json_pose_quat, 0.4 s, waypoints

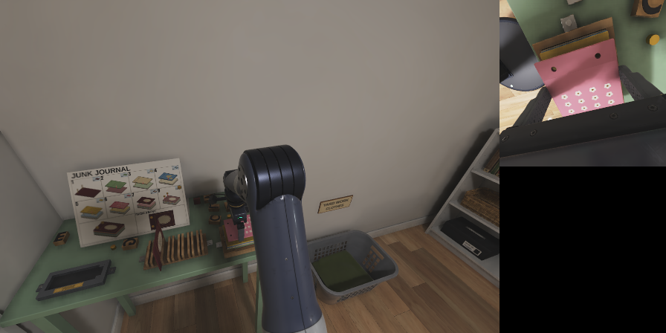R 539 -49 87, 1 0 -100, 99 -12 1, 104. Base. Camera 24 118 696, 78 -33 -53, -39 -92 0
{"arm": {"position": [0.539, -0.049, 0.087], "rotation": [0.006, 0.749, 0.663, 0.003], "gripper": 0.104}, "base": [0.000, 0.000, 0.000]}

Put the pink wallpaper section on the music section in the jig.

{"arm": {"position": [0.540, -0.041, 0.083], "rotation": [0.007, 0.748, 0.663, -0.001], "gripper": 0.092}}
